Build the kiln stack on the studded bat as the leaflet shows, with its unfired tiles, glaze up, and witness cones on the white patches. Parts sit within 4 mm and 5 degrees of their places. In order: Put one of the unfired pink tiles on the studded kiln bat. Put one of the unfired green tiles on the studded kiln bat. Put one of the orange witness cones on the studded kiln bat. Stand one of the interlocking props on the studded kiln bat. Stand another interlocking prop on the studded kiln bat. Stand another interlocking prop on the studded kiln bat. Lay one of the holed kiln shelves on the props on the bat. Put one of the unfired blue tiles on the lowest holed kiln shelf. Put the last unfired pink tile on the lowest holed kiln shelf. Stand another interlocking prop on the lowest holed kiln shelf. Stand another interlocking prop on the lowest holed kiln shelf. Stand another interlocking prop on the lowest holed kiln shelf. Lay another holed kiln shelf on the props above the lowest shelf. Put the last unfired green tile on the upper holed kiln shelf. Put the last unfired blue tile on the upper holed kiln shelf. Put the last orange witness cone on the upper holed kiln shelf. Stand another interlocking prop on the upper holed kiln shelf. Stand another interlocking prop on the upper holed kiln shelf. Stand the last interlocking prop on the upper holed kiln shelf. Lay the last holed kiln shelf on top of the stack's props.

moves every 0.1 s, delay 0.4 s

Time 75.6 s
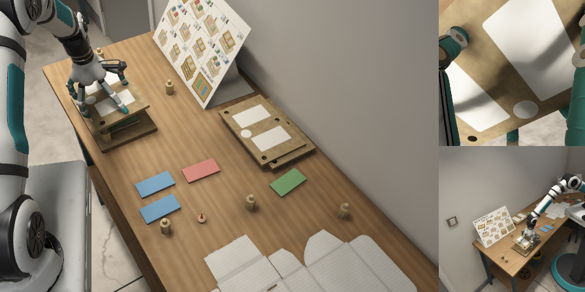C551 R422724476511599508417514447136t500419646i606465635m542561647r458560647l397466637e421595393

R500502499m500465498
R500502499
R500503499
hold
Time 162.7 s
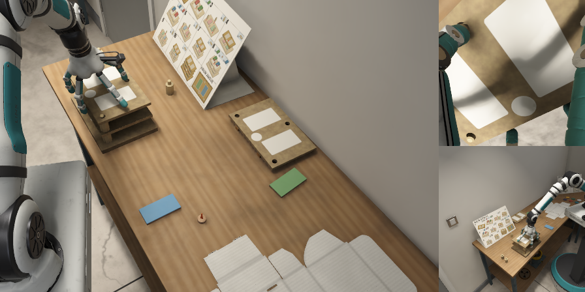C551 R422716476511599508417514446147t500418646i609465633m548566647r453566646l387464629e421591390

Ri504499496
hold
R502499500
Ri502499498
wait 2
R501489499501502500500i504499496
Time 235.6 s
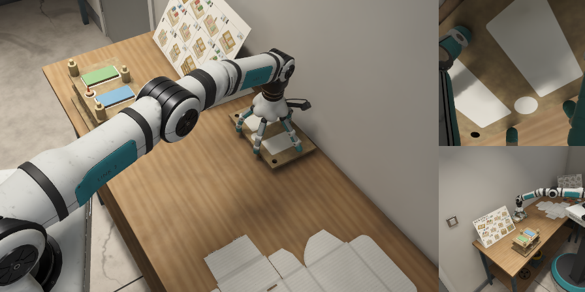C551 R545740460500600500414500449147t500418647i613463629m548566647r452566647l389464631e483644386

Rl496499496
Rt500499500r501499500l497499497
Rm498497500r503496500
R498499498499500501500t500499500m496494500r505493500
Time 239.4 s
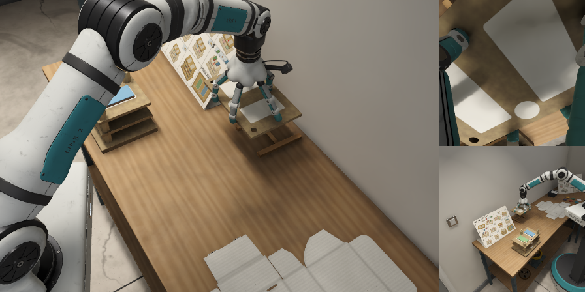C551 R521701455503600502415503448138t500421647i606465635m543562647r457562647l394465635e466591378

R454492508501499499500i494503505m498467499r504465499l507502505
R454492509501499499500
R455492509501500499500
R455492510501500498500m499467499r503465499l506502505
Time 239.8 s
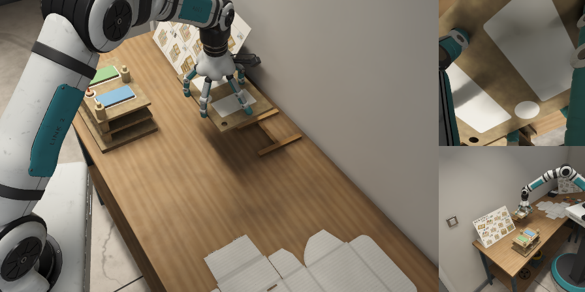C551 R502699458505600502415505448138t500420647i606465635m543562647r457562647l394465635e456585378

R455492509
R454492509502499499500
R454492509m500467499r502465499
R454492509501499499500
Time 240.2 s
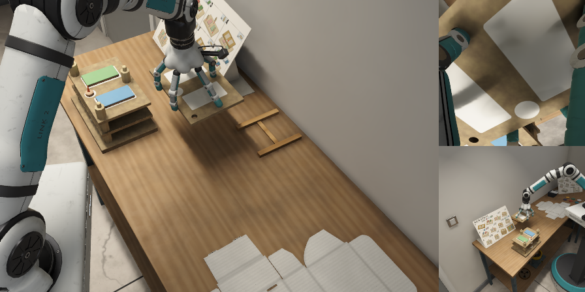C551 R483697462506600503415507448138t500420647i606465636m543562647r456562647l394465635e447581378

R455492510501500498500
R455493510t500543498m502467499r501465499
R454494510501499499500
R455495509501499499500
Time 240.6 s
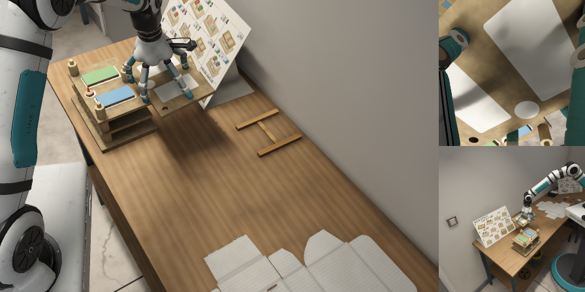C551 R464695467507600505416509447138t500420647i606465636m543562647r456562647l394465635e438579378

R456496509r500465498
R459497508501500499500
R463499508m503467498r499465498
R470501506
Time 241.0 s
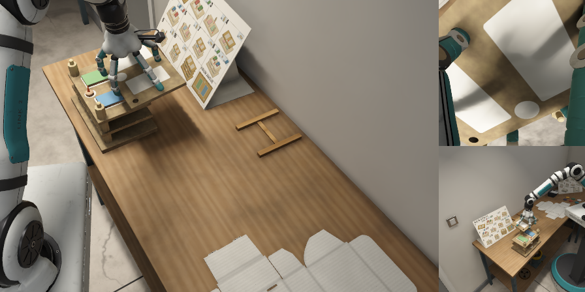C551 R444694471509599506416511447138t500420647i606465636m544562647r456562647l394465635e430579380

R477503504
R485504502
R492504500m504467498r498465498
R497502500
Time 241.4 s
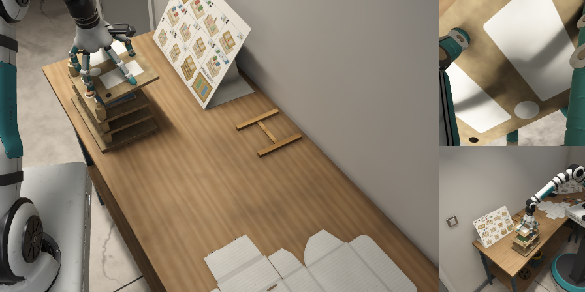C551 R428694475510599506416512447138t500420647i606465636m544562647r456562647l394465635e423582382

R499499499501500499500
R500497499
Rm505467498r497465498
hold
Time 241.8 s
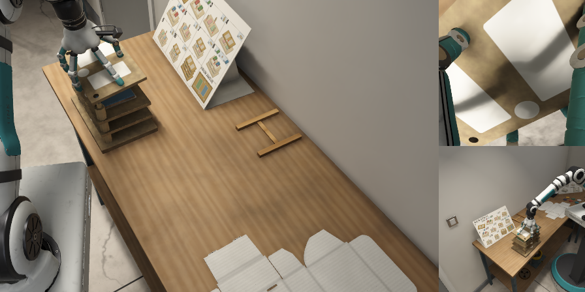C551 R422697476510599506416512447138t500420647i606465636m544562647r456562647l394465635e421583384

hold
hold
R501497499m506467498
hold
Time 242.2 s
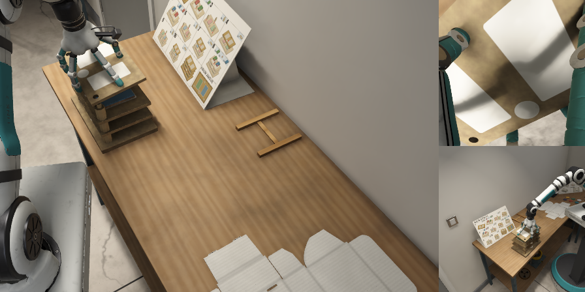C551 R422697477511599506416512447138t500420647i606465636m544562647r456562647l394465635e421583384

hold
R500497498
R501500498
R501504499
R500506499
R500505499
R500504498
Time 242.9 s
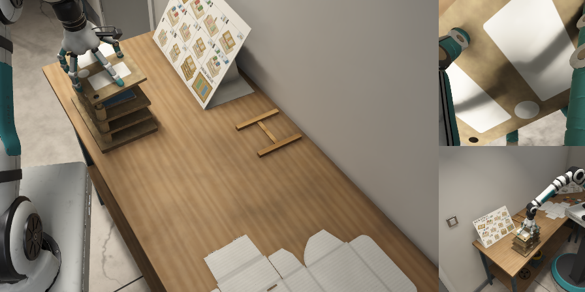C551 R422697477511599506416512447139t500420647i606465636m544562647r456562647l394465635e421583384

R500503498501500499500
R500502499
R500502499
R500503499
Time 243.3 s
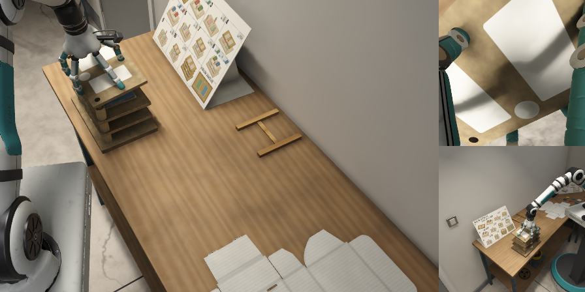C551 R422701477511599506416512447139t500420647i606465636m544562647r456562647l394465635e421585385

R500502499
R500500499
hold
hold
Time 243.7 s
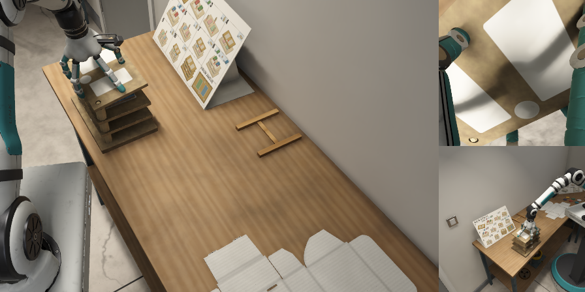C551 R422703477511599507416513447139t500420647i606465636m544562647r456562647l394465635e421586386

R500497499
hold
hold
hold
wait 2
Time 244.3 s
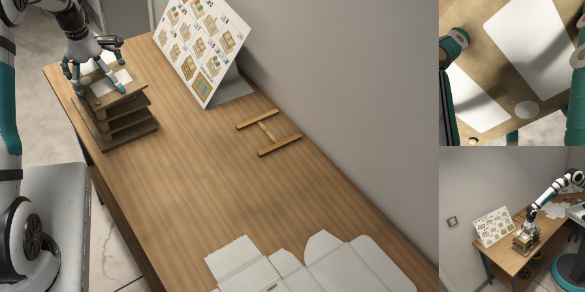C551 R422704477511599507416513447139t500420647i605465636m544562647r456562647l394465635e421586386

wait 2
R500499499500500500500t500531501i496502503m500477500r502476500l504502503
Rt500509502i499500501m500494501r500494501l501501501
Rt500499500i501500500m501500500r499500500l500499500
Rm501501500r499500500l501500500
Rt500499500i501500499r498501500
Rm501502500
Rt500496499i499500501m502503500r498503500l497499498
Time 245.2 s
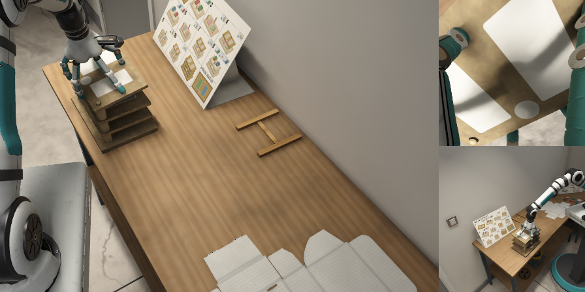C551 R422704477511599507416513447140t500419647i604465637m544562647r456563647l394465635e421586386

Rt500496499m502502500
Ri500500501m501500500r499501500
Rt500499500i502499498l495499496
Rt500502501i505499496m500500499r499500500l495499496
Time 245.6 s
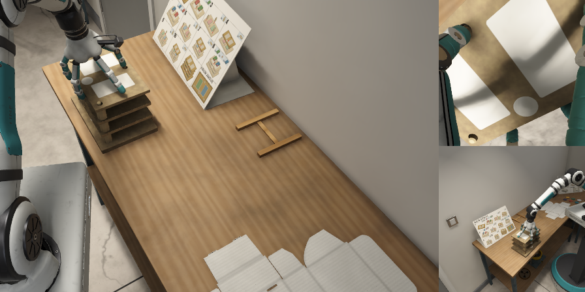C551 R422704477511599507416513447144t500418646i605465636m546564647r454564647l398466638e421586386

Rt500503501i504499496m501501500
Rl496499496
R500500498t500502500i505499496l496499496
Rt500502500m500500499
R499498498
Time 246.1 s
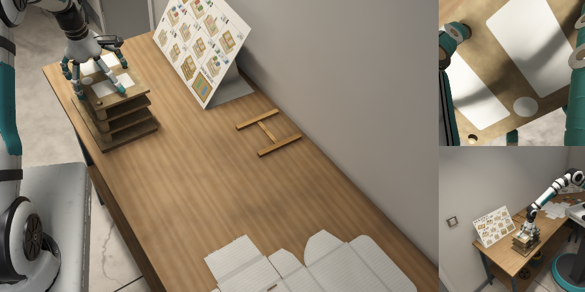C551 R422704477511599507416513447147t500416646i606465635m547564647r453565647l393465634e421586386

R499496498
R500496498m500501500
Rl497499498
Ri500500499
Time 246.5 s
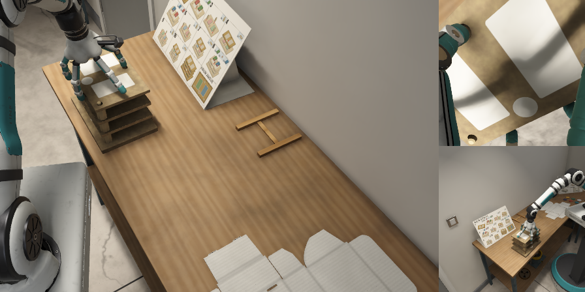C551 R422704477511599507416513447147t500417646i612464630m547565647r453565647l392465634e421586386

Ri501500499l496499496
R500497499
R501488499l497499497
R505479497
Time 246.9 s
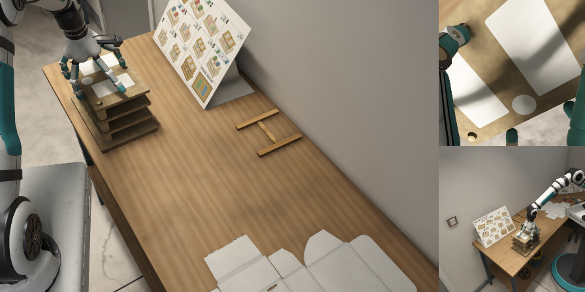C551 R422703476511599507416513447146t500418646i612464630m548566647r452565647l391464633e421586386

R517475490500500501500l499500499
R532477482499500502500
R546481476498500503500
R553486472498500503500
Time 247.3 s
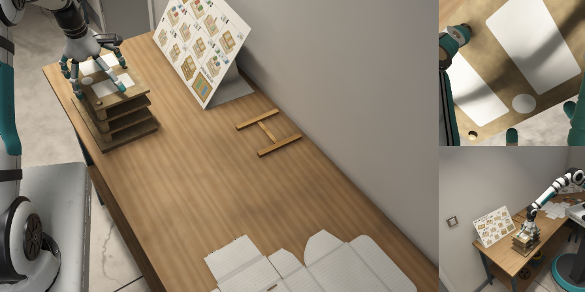C551 R422700477511599507416513447146t500418646i613464629m548566647r452565647l388463630e421583384

R557490470498500503500
R557492470498500503500
R557494470497500503500
R556495470497500503500
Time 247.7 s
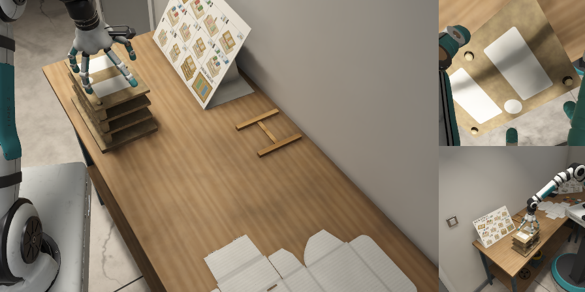C551 R437691469508600505416510446146t500418646i613464629m548566647r452565647l387464629e429576376

R554497470498500503500
R550497473499500502500
R538497479499500501500
R524498485
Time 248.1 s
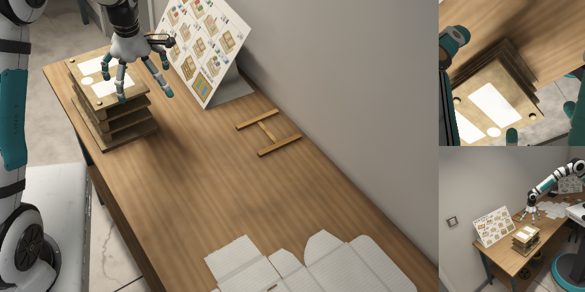C551 R461689456503600502416504446146t500418646i613464629m548566647r452565647l387464629e440572370

R511498492499500500500
hold
hold
hold
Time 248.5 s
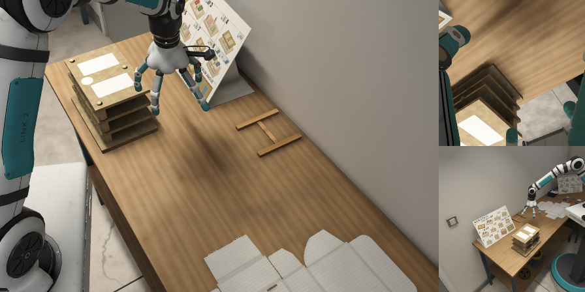C551 R480688447499600501416500446146t500418646i613464629m548566647r452565647l387464629e446571366

hold
R499499499
R498499499
hold
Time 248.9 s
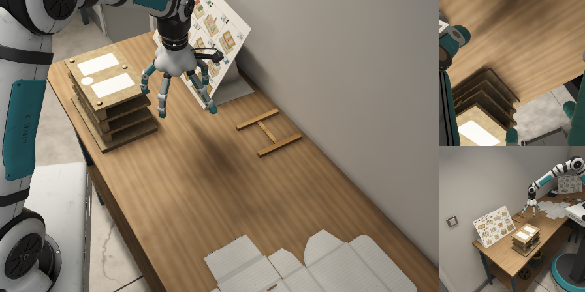C551 R482688445499600500416499446146t500418646i613464629m548566647r452565647l387464629e447571366

hold
hold
hold
hold
hold
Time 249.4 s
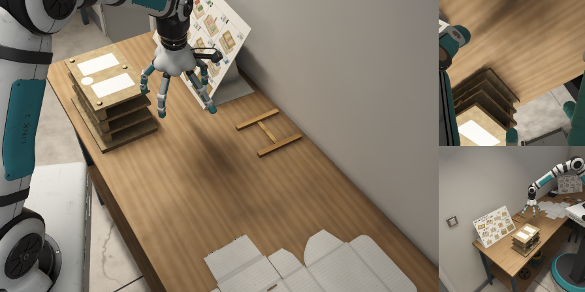C551 R482688446500600500416500446146t500418646i613464629m548566647r452565647l387464629e447571366

hold
hold
hold
hold
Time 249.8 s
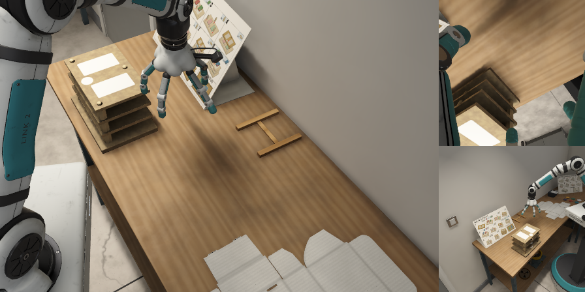C551 R482688446500600500416500446146t500418646i613464629m548566647r452565647l387464629e447571366

hold
hold
hold
hold
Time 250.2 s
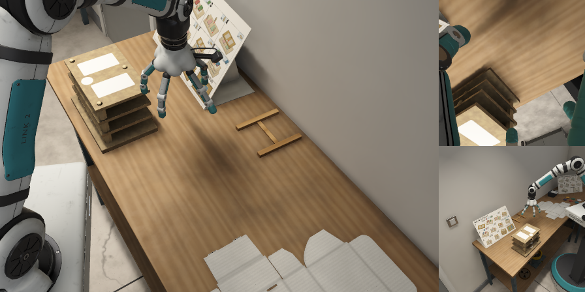C551 R482688446500600500416500446146t500418646i613464629m548566647r452565647l387464629e447571366

done
